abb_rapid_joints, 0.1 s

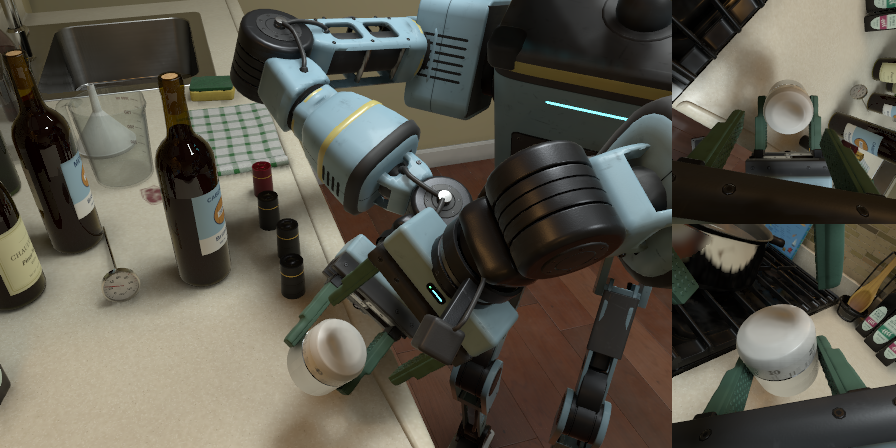R joints -49 147 66 115 22 -83 -109, 631 -168 109, 93 -17 -32, 5 -82 57, 61. L joints 136 -4 -106 42 -41 67 30, 628 -115 176, 5 -57 -82, -19 -81 55, 78. Torso joints 402. Camera 957 38 574, -69 -40 -61, -50 87 0
T_ROB_R: MoveAbsJ [-48.9,146.9,65.6,115.3,21.6,-83.4,-108.6], vmax, fine, tool0;
T_ROB_R: g_MoveTo 61.3;
T_ROB_L: MoveAbsJ [136.0,-4.2,-106.2,42.1,-40.5,66.6,30.0], vmax, fine, tool0;
T_ROB_L: g_MoveTo 78.0;
Set_torso [402.0];

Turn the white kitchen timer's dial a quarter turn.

T_ROB_R: MoveAbsJ [-48.9,146.8,65.6,115.4,21.5,-83.3,-108.5], vmax, fine, tool0;
T_ROB_R: g_MoveTo 58.5;
T_ROB_L: MoveAbsJ [135.1,-5.7,-106.3,40.7,-40.8,66.2,29.9], vmax, fine, tool0;
